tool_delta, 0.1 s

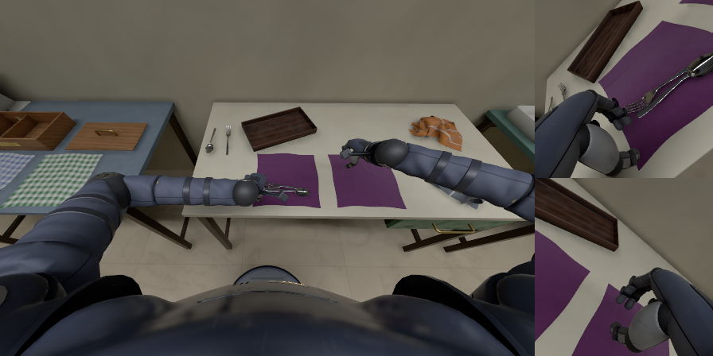R 296 528 414, 0 100 9, 0 -9 100, 26, tips 15 28 123, 24 70 125, 6 69 124, -10 40 65, -21 39 59. L -26 614 323, 1 100 0, -17 0 -99, 34, tips 15 -22 124, 24 -71 125, 7 -71 126, -10 -40 66, -21 -39 59. Base. Head 0 57. Camera 1523, 0 84 54, 100 0 0

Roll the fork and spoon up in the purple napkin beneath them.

R503498502501500497507t500494501i500501501m500502501r500500501l500500501 L500500500500500500499t500500500i500500500m500500500r500500500l500500500 B500500500
